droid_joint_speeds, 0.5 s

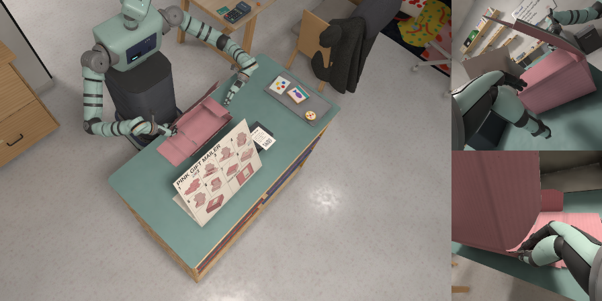R joints 41 44 -10 108 103 -86 86, 527 -132 878, -28 81 -52, 93 10 -35, 0, tips 11 34 104, 17 40 104, 5 49 105. L joints 58 46 -17 79 127 -85 -18, 611 167 902, 1 -44 -90, -37 83 -41, 81, tips 13 9 104, 18 -87 105, 3 -88 105. Torso joints 152. Base. Camera 1256 -579 2239, -30 35 -89, 70 72 5

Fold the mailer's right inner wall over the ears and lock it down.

[0.00, 0.00, 0.00, 0.00, 0.00, 0.00, 0.00, 1.00, 0.000, 0.000, 0.000, 0.002, 0.001, 0.001, 0.000, 0.000, 0.000, 0.09, 0.13, -0.15, 0.11, -0.31, 0.31, 0.77, 0.00, 0.000, 0.000, 0.000, 0.000, 0.000, 0.000, 0.000, 0.000, 0.000, 0.000, 0.000, 0.000, 0.000]
